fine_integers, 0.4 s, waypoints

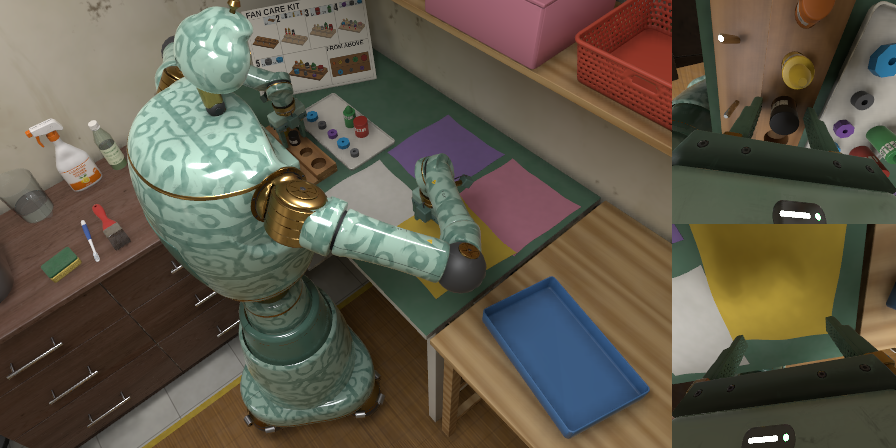R 390 -242 122, 0 0 -100, 0 -100 0, 110. L 343 361 53, 1 0 -100, 100 -1 1, 58. Base. Camera -168 -846 1237, 27 56 -79, 80 -59 -14
39011,-24180,12168,31415,-1,-16,11000,34330,36100,5297,22225,22088,44,5836,0,0,0

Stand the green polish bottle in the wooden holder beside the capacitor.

39016,-24192,12162,31415,-1,-10,11000,34371,36109,7359,22222,22078,52,5836,18,8,1
